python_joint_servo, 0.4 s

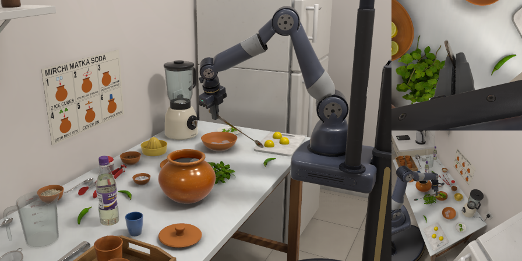R joints -18 34 83 -19 67 46, 514 76 223, 4 -30 -95, -35 -90 27, 2. Torso joints 543. Base. Camera -329 1737 817, 46 -82 -33, -87 -48 -3
arm.servo_j([-0.309, 0.600, 1.441, -0.328, 1.175, 0.795])
arm.gripper.move(0.002)
torso.move(0.543)
base.move(0.000, 0.000, 0.000)

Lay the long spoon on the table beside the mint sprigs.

arm.servo_j([-0.073, 0.792, 1.460, -0.011, 1.005, 0.553])
arm.gripper.move(0.000)
